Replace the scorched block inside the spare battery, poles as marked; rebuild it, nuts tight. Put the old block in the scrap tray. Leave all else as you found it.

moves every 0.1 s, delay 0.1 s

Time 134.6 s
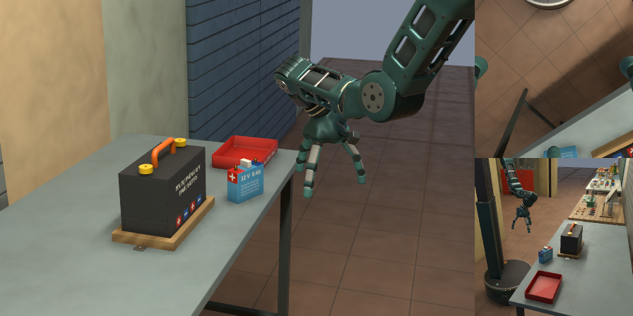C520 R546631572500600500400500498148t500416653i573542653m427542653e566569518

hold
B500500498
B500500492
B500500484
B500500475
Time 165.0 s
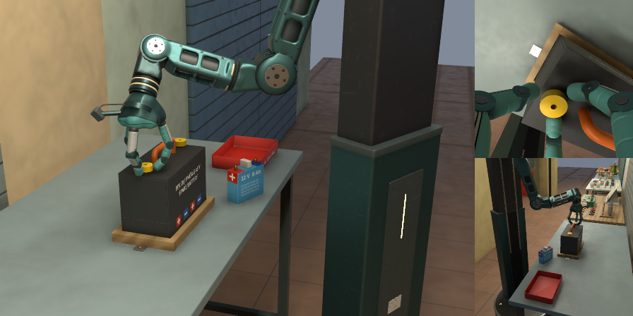C520 R450622570500600500532500595035t500474652i522513652m478513652e520576593

hold
hold
Rm500500499
R499501501
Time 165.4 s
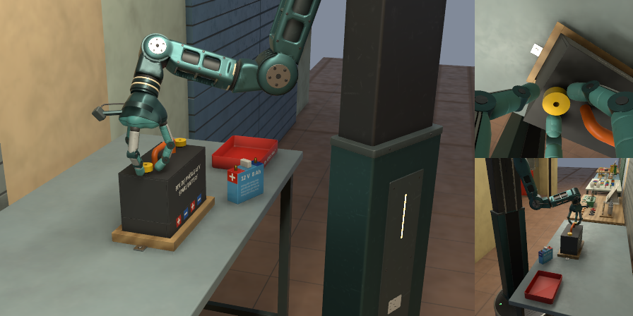C520 R450622571500600500532500595036t500474652i522513653m477513653e520576593

hold
R500500501
hold
hold
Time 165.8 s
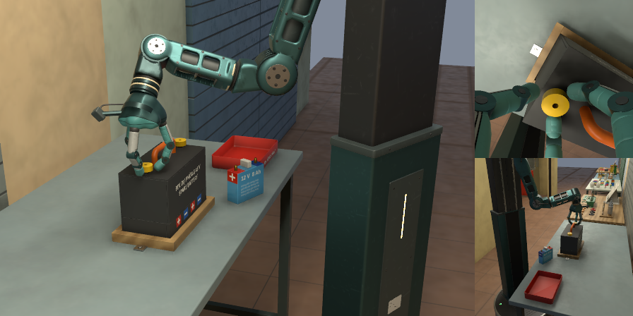C520 R450622571500600500532500595036t500474652i522513653m477513652e520576594

hold
Rt500504500i496498500m503498500
R500500500t500510500i491495500m508495500
Rt500502499i496498498m503498499
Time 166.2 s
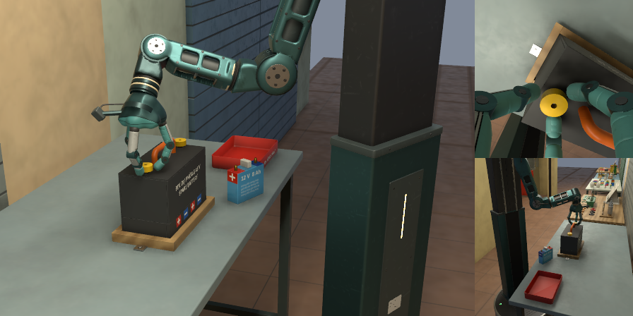C520 R450622571500600500532500595028t500478652i519511653m480512652e520576594

R500500501t500509496i488493494m512493495
Rt500516492i479488487m520488488
Rt500521490i475485484m525485484
R500498500
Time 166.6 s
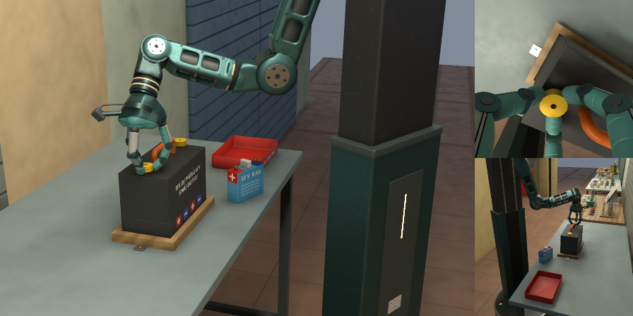C520 R450623571500600500532500595023t500481651i516509651m482510651e520576594

hold
R501497500
R501496501
R500495500
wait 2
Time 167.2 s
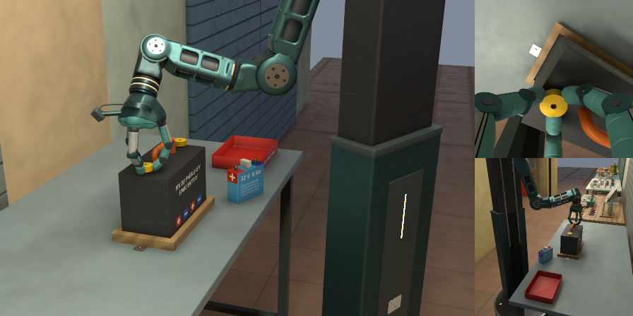C520 R450623571501600500532500595022t500481651i516509651m482510652e520576594

R501495501t500509496i488493494m513492494
Rt500499500i499500500m501500500
Ri501500500m499500500
Rt500499499i501501499m499501499
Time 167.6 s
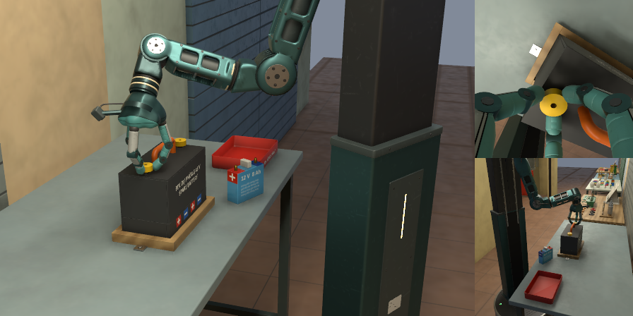C520 R449622571500600500532500595026t500479652i517510652m480511653e520576594

R501498500t500499499i501501499m499501499
Rt500498499i502501499m498501499
Rt500498500i502501500
Ri502501500
R507502502t500498501i503502501m499500501
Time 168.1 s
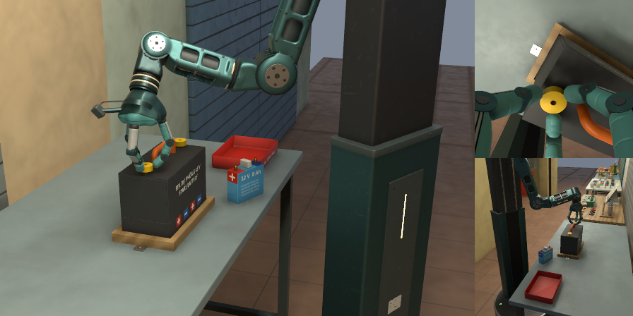C520 R450621571500600500532500595031t500476651i519511651m479512651e520576594

R518504504
R516503500
R501501492t500499500
R486500485
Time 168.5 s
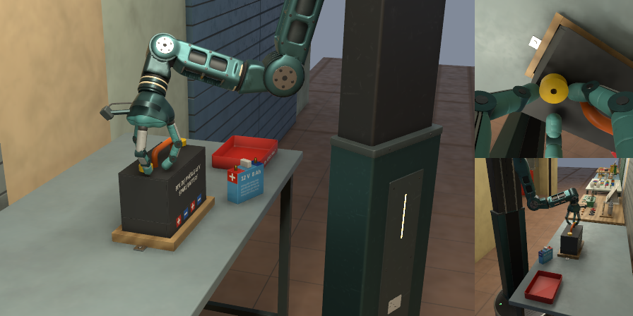C520 R454622572500600500532500595035t500474652i523513652m478513652e524577594

R479500482
R482501489
R488500506i495497498
R494499521i498499500
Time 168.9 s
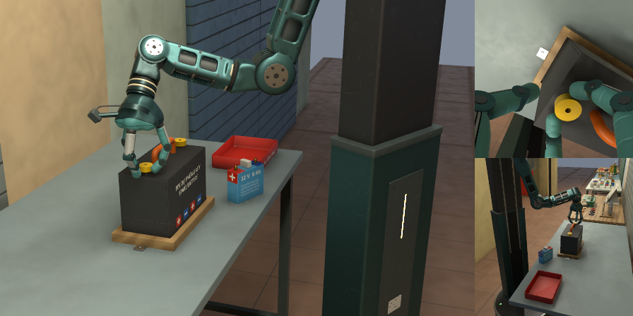C520 R448622567501600500532500595037t500474652i523513652m477513653e517575592

R494499528m502499499
R499500523i501500500m505497498
R510500508m506497498
R520501495m502499500
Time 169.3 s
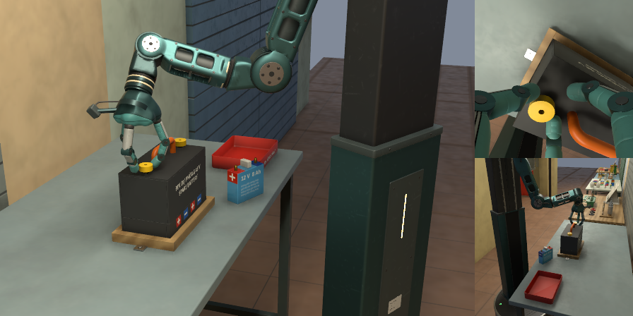C520 R447622576500600500532500595036t500473652i522513652m477513652e519576595

R527501490t500502500
R521501489m499500500
R503500488t500506499
R486499486t500502500
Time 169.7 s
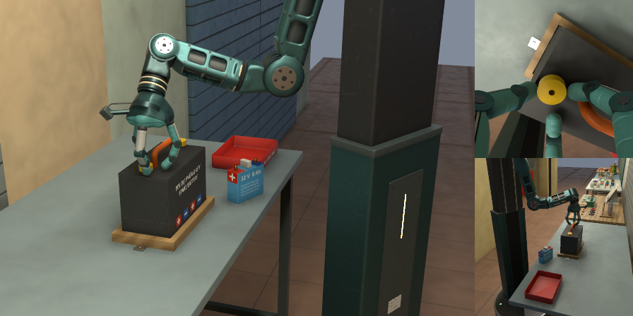C520 R455622572500600500532500595037t500473653i524514652m478513652e524577594

R478500482i498499500
R483501489t500499500i495497499
R497501506i495497499
R506500517i498499500
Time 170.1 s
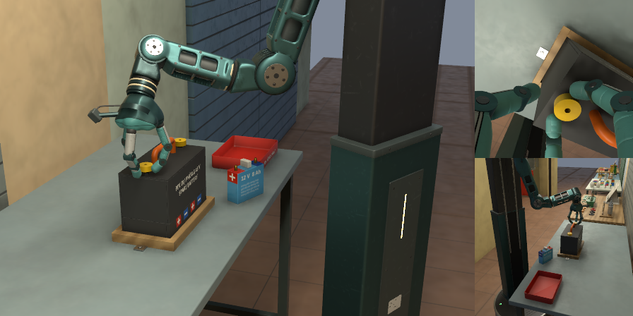C520 R448622567501600500532500595036t500474652i523513653m477513652e519576593

hold
Ri501500500
R499500501
hold
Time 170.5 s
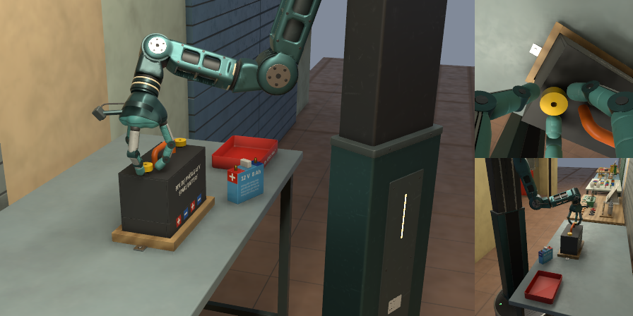C520 R450622572500600500532500595036t500474652i522513653m477513652e520576594

hold
hold
R502499499
hold
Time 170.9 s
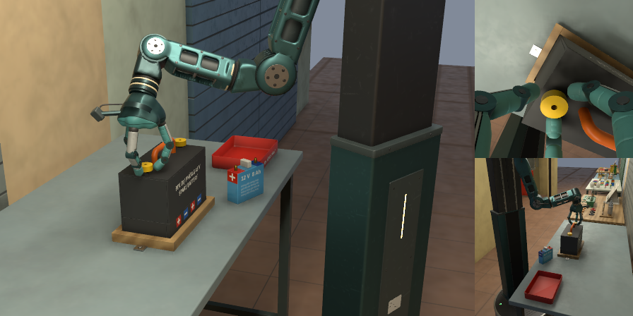C520 R450622571500600500532500595036t500474652i523513652m477513652e520576594

hold
hold
hold
Rt500502500i498499500m502499500
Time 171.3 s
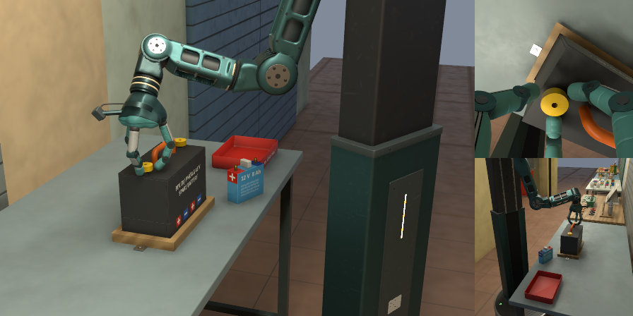C520 R450622571500600500532500595036t500474652i523513652m477513652e520576593

Rt500508500i493496500m506496500
Rt500506500i495497500m505497500
Rt500506498i492496497m507496497
Rt500511494i484491491m516491492
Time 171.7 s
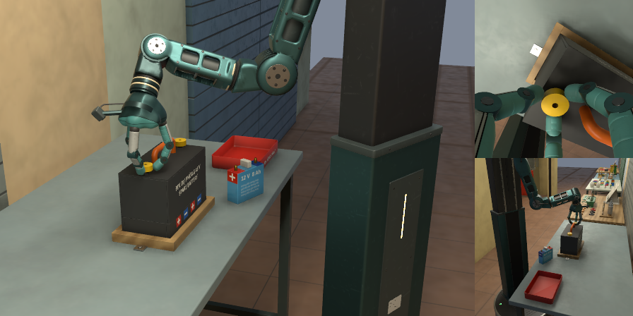C520 R450622571500600500532500595027t500480652i519511653m481511652e520576593

Rt500518490i475486484m524486485
Rt500518490i475486484m524486485
R500498500t500517491
R500497500
R500496500
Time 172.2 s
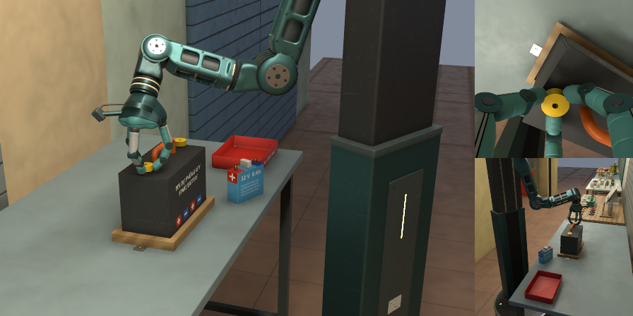C520 R450622571500600500532500595023t500482651i518510652m483510651e520576593

hold
R500495500
R500494500
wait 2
Rt500509496i487492493m512493494
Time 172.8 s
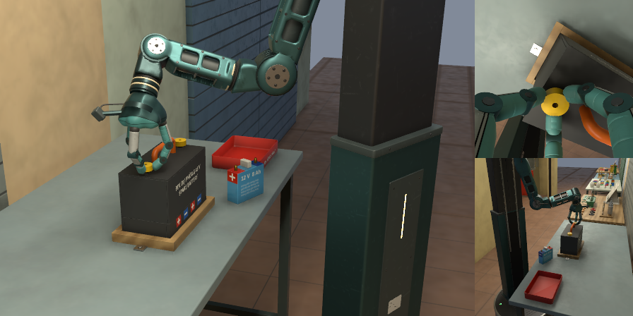C520 R450622571501600500532500595023t500482651i518510652m483510651e520576593

Rt500499500i499500500m501500500
Ri501500500m499500500
Rt500499499i501501499m499500499
Rt500498500i501501500m500500499
Ri502501500m499500499
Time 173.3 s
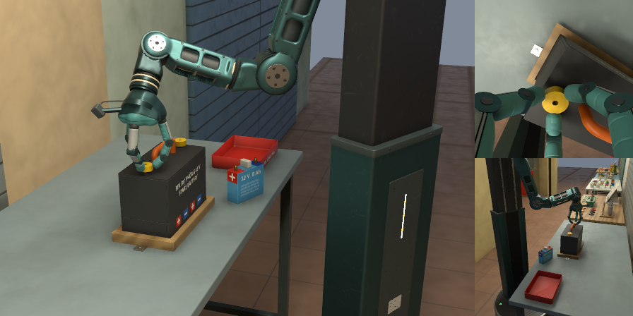C520 R450621571500600500532500595027t500480651i519511652m480511652e520576593

Rt500498500
hold
R507502502
R518504504
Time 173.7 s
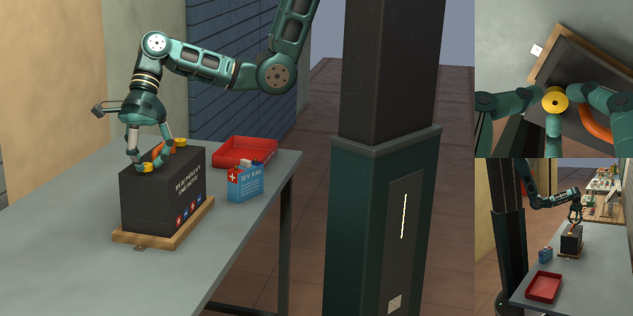C520 R450621571500600500532500595030t500478651i521512652m479512651e521576594

R516504501t500498501i501500500m499500501
R502502492
R487500485
R480500481i497498499
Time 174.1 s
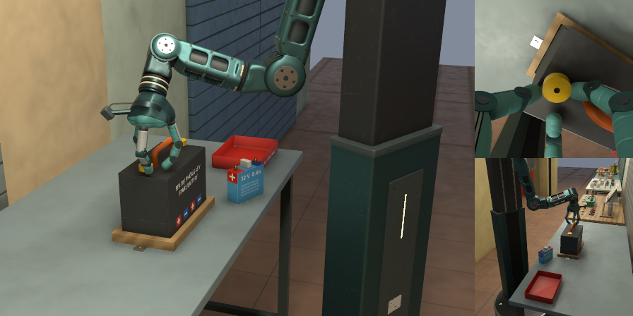C520 R453622570500600500532500595036t500476652i526515653m479512652e522577593

R483501489i494496498
R489500506i493496498
R494499521i498499499
R494499528m501499499
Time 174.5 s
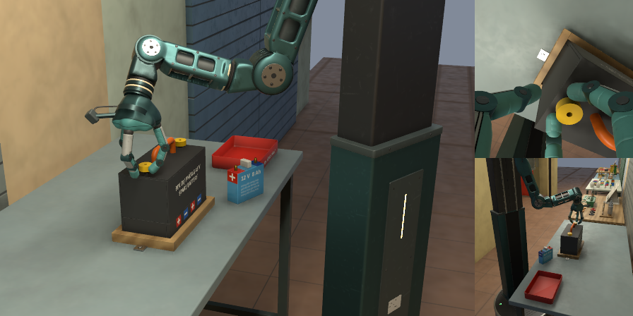C520 R447622568501600500532500595035t500476652i521512652m475515653e517575593

R499500522i502501500m505497498
R510501507m505497498
R520501495t500499500m502499499
R527501491
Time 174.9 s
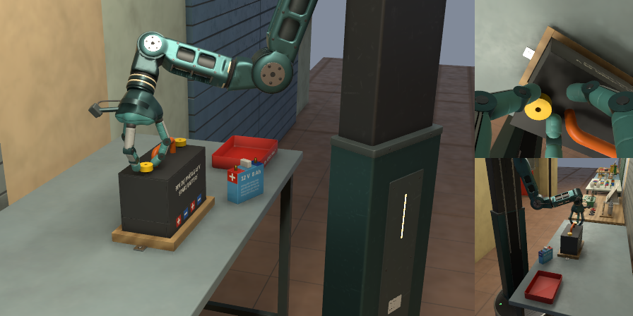C520 R449622575500600499532501595036t500472653i522513652m478512652e521576594

R520500490t500504499m499500501
R501499488t500505499
R485500485t500501500i500500501
R478501482
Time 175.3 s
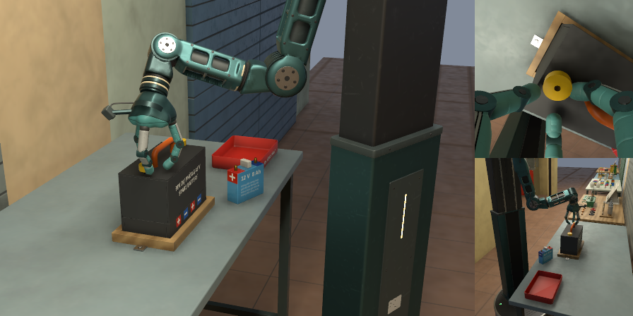C520 R453621570500600500532500595037t500476652i526515653m478513652e522577593

R485502489i494497499
R498501507i494497498
R507500517t500499500i498499499
R506499513
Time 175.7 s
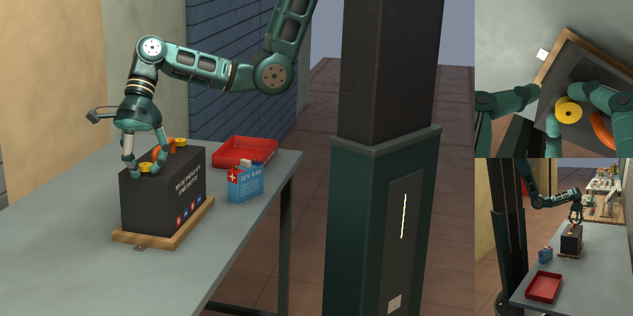C520 R449622569501600500532499595034t500475652i522512652m477513653e520576593

Ri501501500
hold
hold
hold
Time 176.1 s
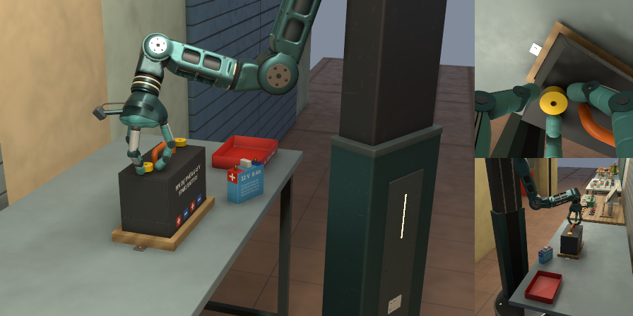C520 R450622571500600500532500595035t500474652i522513652m478513653e520576594

Rt500502501i499499501m503498500
Rt500507501i494496501m505497500
Rt500510500i491495500
Rt500506500i495497500m505497500
